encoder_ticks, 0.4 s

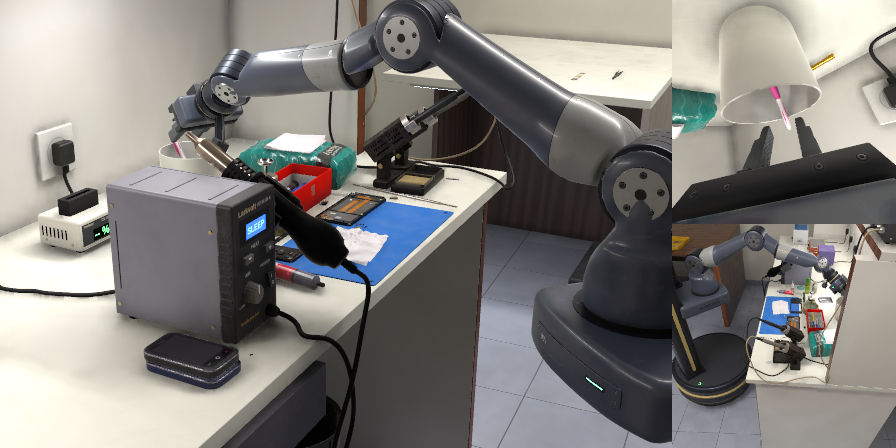R joints 52 71 31 -33 29 -139, 522 -692 888, 26 -77 -58, 95 32 0, 34. Torso joints 414. Camera 761 891 1314, -29 -89 -35, -95 31 0
2642,2853,2402,1673,2379,465,34,414

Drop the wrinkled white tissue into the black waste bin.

2632,2777,2494,1635,2382,528,34,414
